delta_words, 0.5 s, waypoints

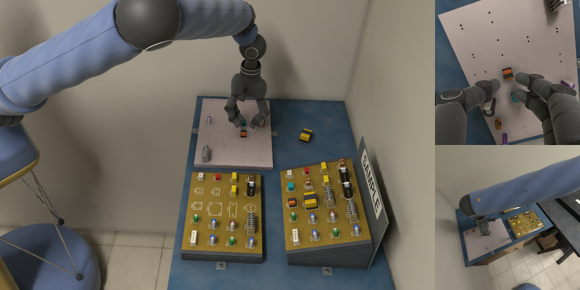R 93 872 1082, -3 100 -1, -92 -2 39, 22, tips 0 -23 177, 15 21 179, -15 21 178. Base. Camera 928, 0 67 74, 100 0 0

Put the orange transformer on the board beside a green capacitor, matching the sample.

R left 1 down 30 tipaway 0t500501500i500500500m500500500 B500500500
